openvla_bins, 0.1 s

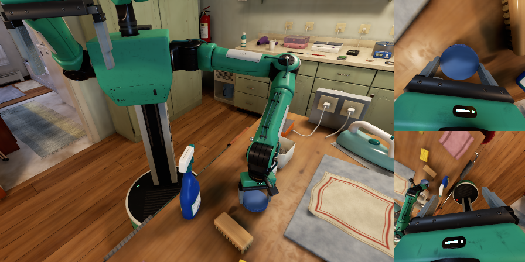R -212 -116 367, 6 82 56, -99 10 -5, 110. L 214 250 786, 6 83 55, -100 8 -1, 93. Camera 699, -6 -83 -56

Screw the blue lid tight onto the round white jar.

128 128 128 128 128 128 255 128 112 121 127 119 122 193
